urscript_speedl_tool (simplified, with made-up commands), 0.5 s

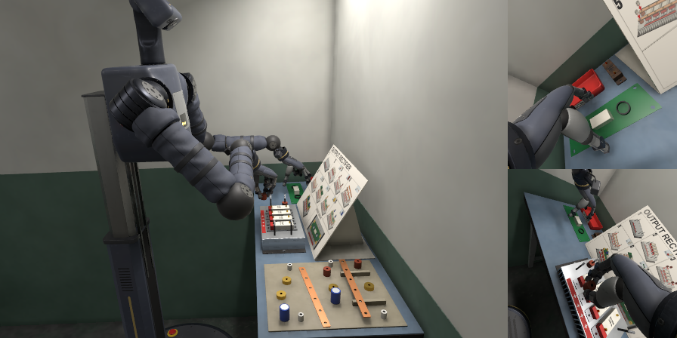R 16 495 1162, -1 100 -1, 77 1 63, 14, tips 15 32 124, 24 60 126, 7 62 125, -10 42 56, -22 42 51. L 175 577 1469, 0 100 0, -100 0 -1, 94, tips 15 8 124, 24 -101 125, 6 -101 125, -10 -40 66, -22 -39 60. Base. Camera 1475, -1 32 95, 100 4 0

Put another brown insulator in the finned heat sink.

right: speedl(in_tool([0.048, 0.104, -0.017, -0.01, -0.01, -0.06]), a=5)
right: rq_move(255)
right: set_thumb([0.000, 0.000, 0.000])
right: set_index([0.000, 0.000, 0.000])
right: set_middle([0.000, 0.000, 0.000])
right: set_ring([-0.002, 0.003, -0.003])
right: set_little([0.000, 0.000, 0.000])
left: speedl(in_tool([0.000, 0.000, 0.000, 0.00, 0.00, 0.00]), a=5)
left: rq_move(5)
left: set_thumb([0.000, 0.000, 0.000])
left: set_index([0.000, 0.000, 0.000])
left: set_middle([0.000, 0.000, 0.000])
left: set_ring([0.000, 0.000, 0.000])
left: set_little([0.000, 0.000, 0.000])
set_base([0.000, 0.000, 0.000])
